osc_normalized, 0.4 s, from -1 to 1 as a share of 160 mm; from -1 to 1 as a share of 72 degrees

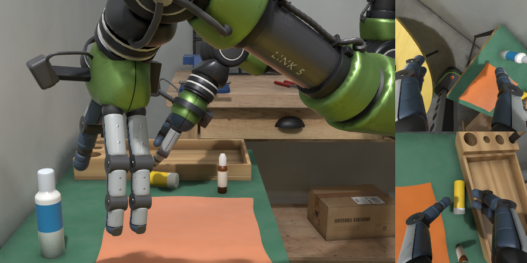R 526 -60 80, 53 -28 -80, -5 -95 30, 38, tips 0 -28 145, 12 27 147, -12 27 147. L 491 381 176, 18 1 -98, 59 -80 10, 126, tips 0 75 145, 12 -74 147, -12 -74 147. Base. Camera 330 827 352, 13 -96 -25, -99 -14 0

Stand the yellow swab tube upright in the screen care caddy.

[-0.058, 0.019, -0.032, 0.045, 0.035, -0.058, 0.39, 0.000, 0.000, 0.000, 0.000, 0.000, 0.000, 0.000, 0.000, 0.000, 0.000, 0.000, 0.000, 0.000, 0.000, 0.000, -1.00, 0.000, 0.000, 0.000, 0.000, 0.000, 0.000, 0.000, 0.000, 0.000, 0.000, 0.000, 0.000]
